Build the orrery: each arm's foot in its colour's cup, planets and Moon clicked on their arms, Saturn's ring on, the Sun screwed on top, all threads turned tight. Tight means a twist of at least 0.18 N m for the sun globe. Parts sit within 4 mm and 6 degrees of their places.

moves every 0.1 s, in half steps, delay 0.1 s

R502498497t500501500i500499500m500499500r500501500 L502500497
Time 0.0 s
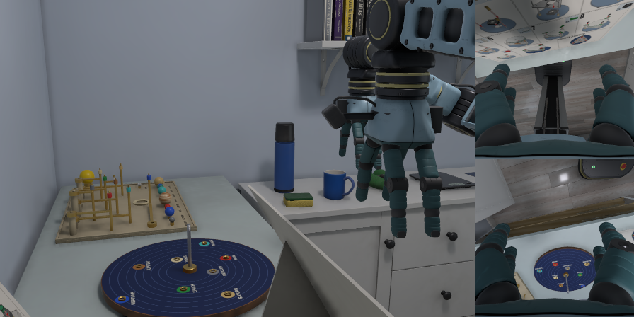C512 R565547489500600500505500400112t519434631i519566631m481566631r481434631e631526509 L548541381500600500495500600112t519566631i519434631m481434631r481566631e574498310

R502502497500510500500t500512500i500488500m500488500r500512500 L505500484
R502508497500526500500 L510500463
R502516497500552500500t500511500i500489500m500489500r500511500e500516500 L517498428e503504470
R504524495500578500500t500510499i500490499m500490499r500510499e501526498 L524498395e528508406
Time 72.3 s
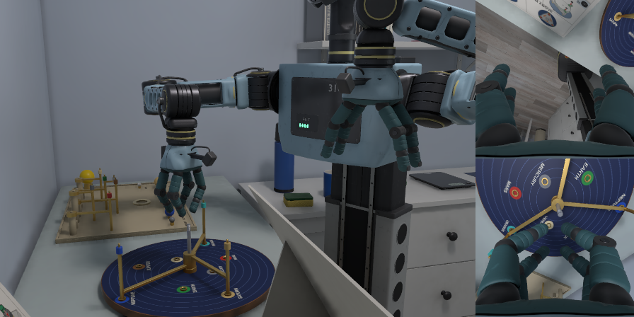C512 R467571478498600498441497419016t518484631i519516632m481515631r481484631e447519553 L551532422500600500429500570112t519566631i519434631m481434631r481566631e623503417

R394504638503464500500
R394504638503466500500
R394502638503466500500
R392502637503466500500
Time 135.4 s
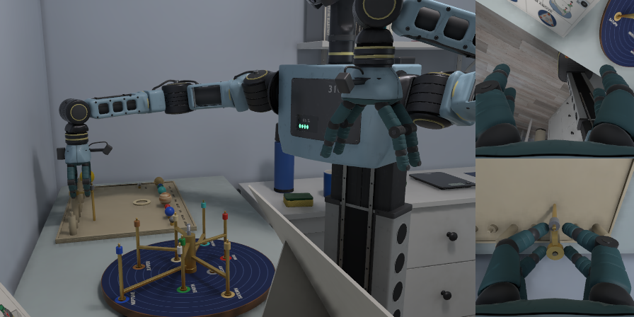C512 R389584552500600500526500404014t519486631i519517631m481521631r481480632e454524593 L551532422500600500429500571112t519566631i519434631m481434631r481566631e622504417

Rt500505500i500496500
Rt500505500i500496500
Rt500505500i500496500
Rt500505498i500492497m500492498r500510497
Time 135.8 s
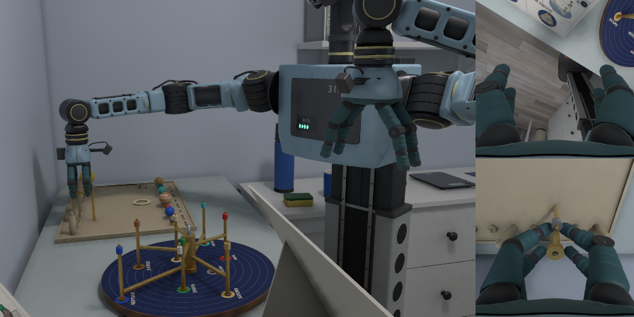C512 R389584552500600500526500404006t519491631i519513631m481522631r481480632e454524593 L551532422500600500429500571112t519566631i519434631m481434631r481566631e622504417

Rt500516491i500475487m500474489r500528488
Rt500526482i500461472m500460476r500541474
Rt500528480i500458467m500458472r500543470
R503490500t499526481
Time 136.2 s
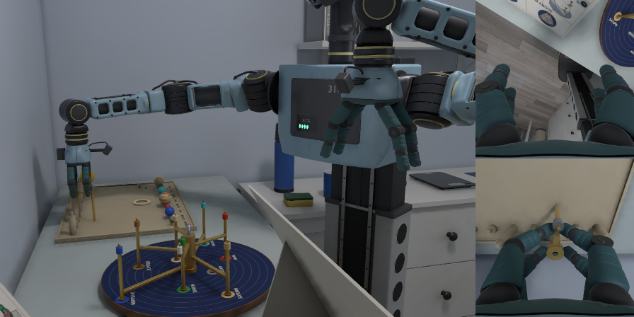C512 R389584552500600500526500404001t519495630i519512631m481518630r481483631e454524593 L550532422500600500429500571112t519566631i519434631m481434631r481566631e622504417

R503478500t499525482i500458466
R503448500
R503412500
R512386491
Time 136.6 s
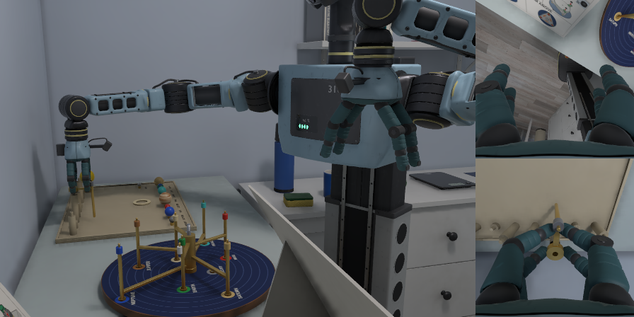C512 R389580551500600500526500404001t519495629i519512631m481518630r481483631e454523593 L550532422500600500429500571112t519566631i519434631m481434631r481566631e622504417

R528380479500502500500
R552398457500506500500
R582430431500510500500
R603458410500512500500
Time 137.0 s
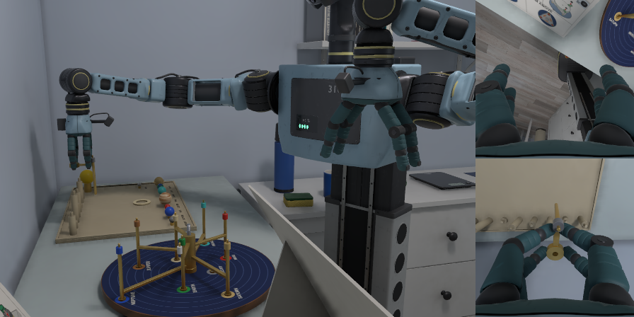C512 R394562547499600500525500403001t519495629i519512631m481518630r481483631e454520594 L551532422500600500429500571112t519566631i519434631m481434631r481566631e622504417

R618476396500512500500
R626484389500514497500e490498483
R630488387500514497500
R631488388500514497500t500525483
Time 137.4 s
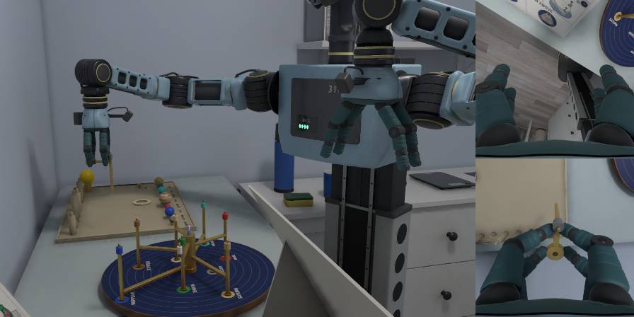C512 R411558530499600500517501402001t519495629i519512631m481518630r481483631e454519593 L551532422500600500429500570112t519566631i519434631m481434631r481566631e622504417

R631488388498514499500
R630488387498514499500
R630488387498514499500
R630488387500514497500
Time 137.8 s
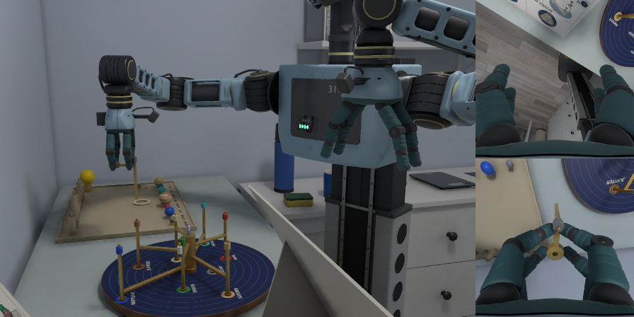C512 R432556512498600500510501400001t519495629i519512630m481518630r481483631e450520585 L551532422500600500429500571112t519566631i519434631m481434631r481566631e622504417

R630488387500514497500e482502391
R630488387498514499500e488490386
R630488387498514499500e494472381
R630488390498514499500e504466375
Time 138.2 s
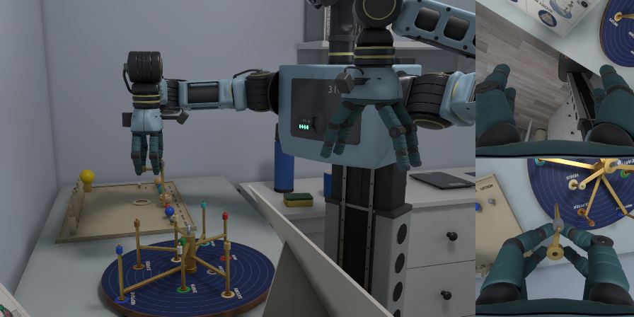C512 R451554493499600501502501400001t519495629i519512631m481518630r481483631e447521569 L551532422500600500429500571112t519566631i519434631m481434631r481566631e622504417

R630490390498514499500e514472371
R618504399498514499500t500524484i500458466r500542470e522486377
R603528412498512499500e526502395
R577562438e524522425
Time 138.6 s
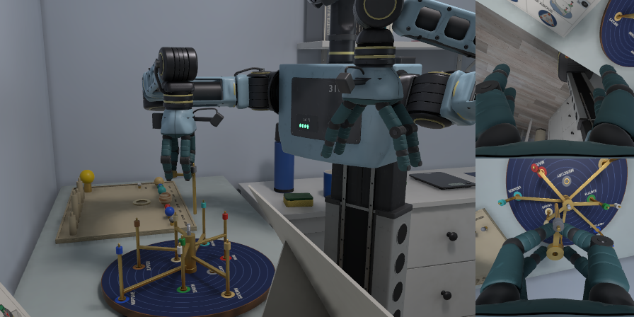C512 R471554476499600501494501400001t519495629i519512630m481518630r481483631e448516548 L551532422500600500429500571112t519566631i519434631m481434631r481566631e622503417

R548592463498504499500e514536461
R522600484
R510592497497502498500
R504566501
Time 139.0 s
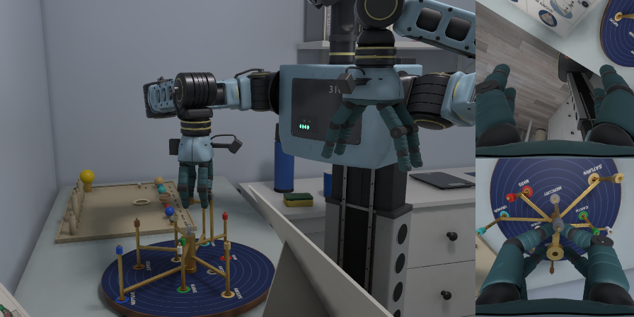C512 R478567469499600501491501400001t519495629i519512630m481518630r481483631e451521539 L551532422500600500429500571112t519566631i519434631m481434631r481566631e622504417

hold
hold
hold
R500500503
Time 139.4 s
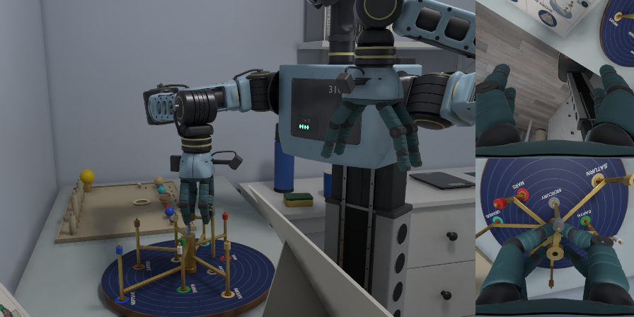C512 R479574469500600500491500400001t519495629i519512630m481518630r481483631e451524540 L551532422500600500429500570112t519566631i519434631m481434631r481566631e622504417

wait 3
R499500504t499524485i500458465
hold
hold
R499498504
hold
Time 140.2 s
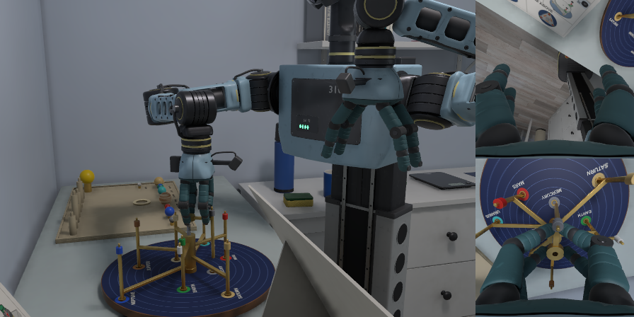C512 R478574469500600500491500400001t519494630i519511630m481518630r481483631e451525540 L551532422500600500429500571112t519566631i519434631m481434631r481566631e622504417

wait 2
R500502503499496502500
R499504504500494503500
R501508506500490503500
R501508506500490503500
R501508506
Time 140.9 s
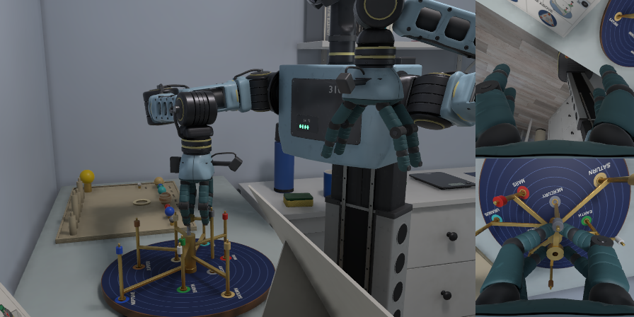C512 R478574469499600500493500400001t519494630i519511630m481518630r481483631e451525540 L551532422500600500429500571112t519566631i519434631m481434631r481566631e622504417

R499506504
R500510503
R500514503
R500518503
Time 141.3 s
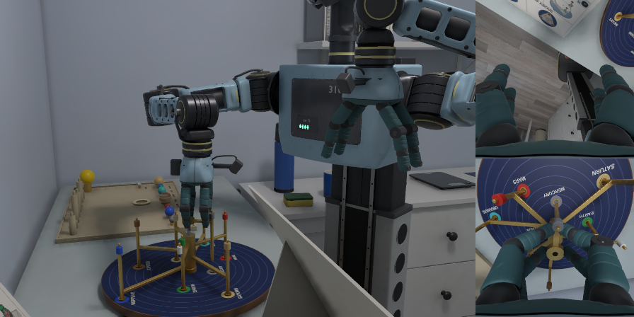C512 R478576469498600500496500400001t519494630i519511630m481518630r481483631e451525541 L551532422500600500429500571112t519566631i519434631m481434631r481566631e622504417

R500522503
R500520503
R500518503
R500514503
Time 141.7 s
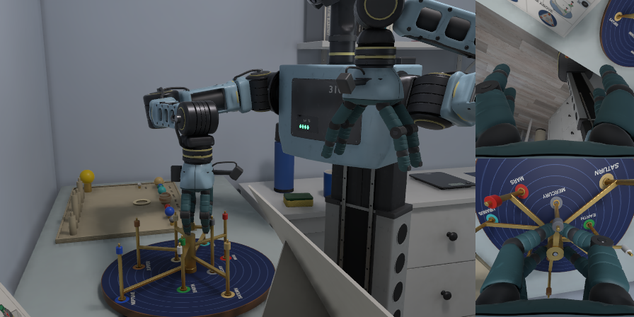C512 R478579469498600500497500400001t519494630i519511630m481518630r481483631e451527541 L551532422500600500429500570112t519566631i519434631m481434631r481566631e622504417

R500512503t500523486i500458465m500459472
R500508503
hold
hold
